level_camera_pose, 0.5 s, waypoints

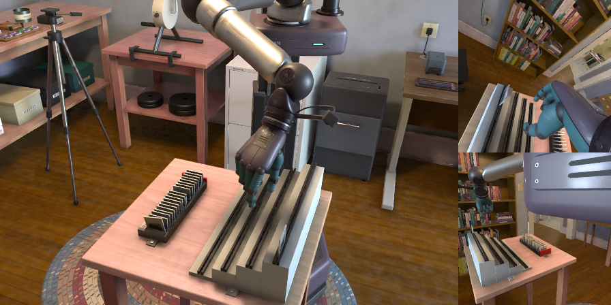R 76 525 722, -1 100 1, -62 1 -79, 34, tips 15 13 124, 15 80 125, 7 44 74, -10 40 66, -22 39 59. Base. Camera 720, 1 51 86, 100 -2 0
R519631430499600501438501421034t500500500i500500500m500500500r500500500l500500500 B500500500

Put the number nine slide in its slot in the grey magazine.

R528633416500600500463500407033
